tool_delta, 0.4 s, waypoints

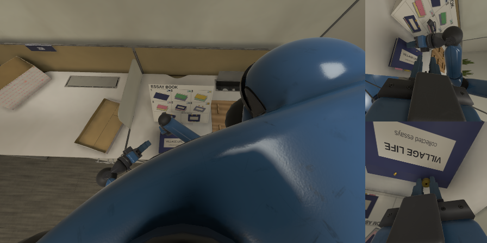R -99 840 276, 0 100 0, -91 0 -41, 20. L -194 654 151, 54 44 72, 63 -77 0, 21. Base. Head -34 66. Camera 1635, 0 92 40, 100 0 0

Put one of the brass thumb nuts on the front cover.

R500500504500500500480 L500500500 B500500500 E501500
